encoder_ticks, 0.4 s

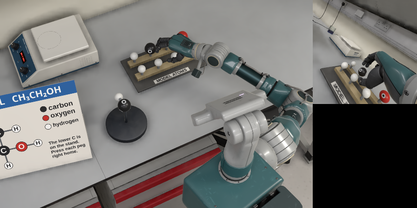R joints 24 53 -21 99 64 -28 -6, 646 -248 117, 54 25 -80, 74 31 60, 42, tips 15 18 124, 23 75 125, 7 76 125, -10 41 66, -21 39 59. Torso joints 741. Camera -275 477 1528, 45 -33 -83, -61 -79 -1
2325,2648,1806,3170,2781,1729,1977,42,15,18,124,23,75,125,7,76,125,-10,41,66,-21,39,59,741

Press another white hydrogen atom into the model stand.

2331,2642,1785,3151,2783,1747,1967,42,15,18,124,23,75,125,7,76,125,-10,41,66,-21,39,59,742
